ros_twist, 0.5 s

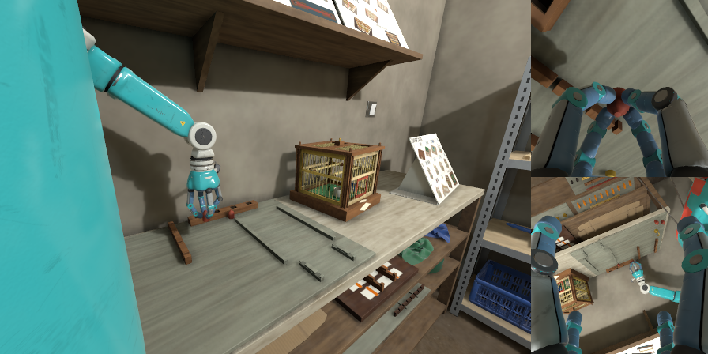R 368 -202 435, -15 62 -77, -39 68 62, 126, tips 0 -73 123, 72 0 123, 0 72 123, -72 0 123. L 301 612 95, 0 0 -100, 100 -1 0, 15, tips 0 12 122, 14 0 122, 0 -16 123, -14 0 122. Base. Head 55 16. Camera 129 77 354, 55 79 -28, 82 -57 0

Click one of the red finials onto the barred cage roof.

right_twist: {linear: {x: 0.000, y: 0.000, z: 0.000}, angular: {x: 0.00, y: 0.00, z: 0.00}}
right_gripper: {position: 0.126}
right_thumb: {thumb_x: 0.000, thumb_y: 0.000, thumb_z: 0.000}
right_index: {index_x: 0.000, index_y: 0.000, index_z: 0.000}
right_middle: {middle_x: 0.000, middle_y: 0.000, middle_z: 0.000}
right_ring: {ring_x: 0.000, ring_y: 0.000, ring_z: 0.000}
left_twist: {linear: {x: 0.136, y: -0.027, z: 0.164}, angular: {x: 0.00, y: 0.00, z: -0.03}}
left_gripper: {position: 0.000}
left_thumb: {thumb_x: 0.000, thumb_y: 0.000, thumb_z: 0.000}
left_index: {index_x: 0.000, index_y: 0.000, index_z: 0.000}
left_middle: {middle_x: 0.000, middle_y: 0.000, middle_z: 0.000}
left_ring: {ring_x: 0.000, ring_y: 0.000, ring_z: 0.000}
cmd_vel: {linear: {x: 0.000, y: 0.000}, angular: {z: 0.000}}
head: {pan: 0.00, tilt: 0.00}
